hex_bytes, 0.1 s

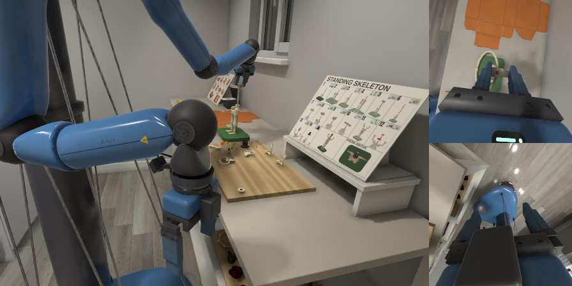R -32 327 349, -1 100 0, -49 0 -87, 94. L 140 168 1367, -14 82 56, 97 0 25, 37. Base. Camera 466, 1 35 94, 100 -2 0

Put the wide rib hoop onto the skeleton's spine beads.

8008008008008008000007F280080E800800800B6C800800800
